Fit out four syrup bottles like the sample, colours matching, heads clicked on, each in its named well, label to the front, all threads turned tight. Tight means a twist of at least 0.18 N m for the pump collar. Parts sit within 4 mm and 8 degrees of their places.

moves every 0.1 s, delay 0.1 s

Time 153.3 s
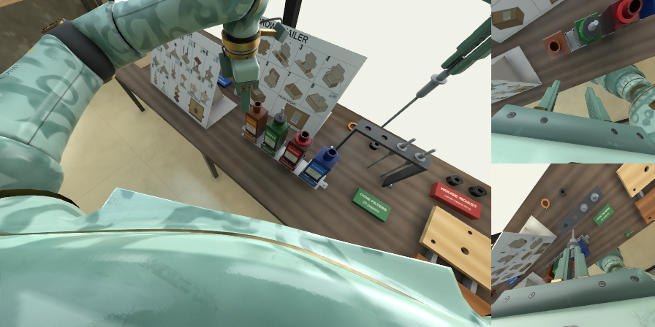C564 R590549322500600500531500405007e623507258 L495580335502600501526500403048e428544325

R449500500 L446500495499474500500
R449501500 L446501495499474500500
R449501500 L446502495499473501500
R450502500 L447502495499473501500
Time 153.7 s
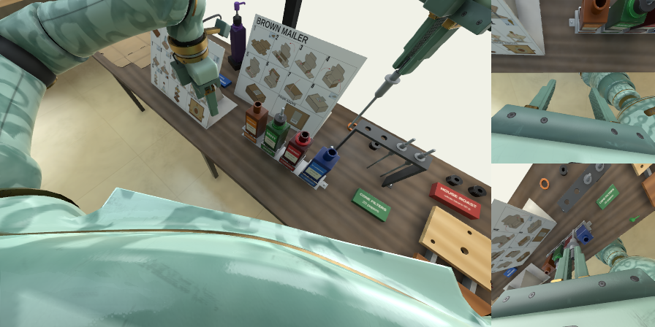C564 R568549322501600500531500405007e615503267 L471580333502600501562499421064e405542317

R451504500e473489520 L447502495500474501500
R454505499 L446503495500474501500
R466506499 L446504496500474500500
R478507500 L447505496499474500500
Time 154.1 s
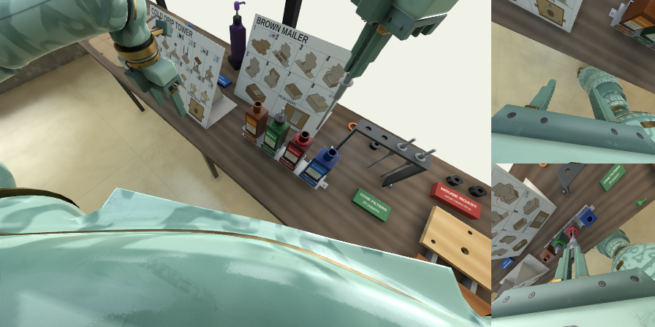C564 R547551322501600500531499405007e604498276 L448581331501600501588499452064e385539302

R490504500 L448506495499474501500
L449507495500474501500
L451511495500479501500
L455514496500485501500
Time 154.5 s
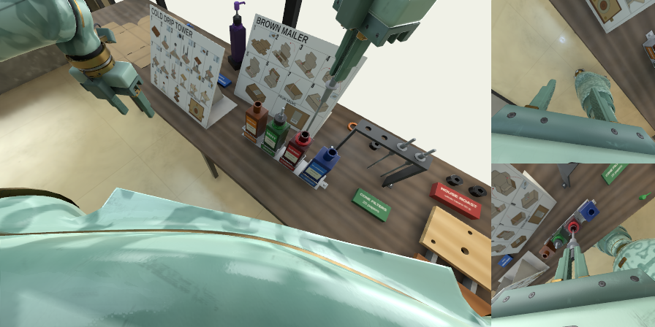C564 R543553322501600500531500405007e600498278 L424585329501600501599499490064e371536283

L469514497500492500500
L483513498
L493508500
hold
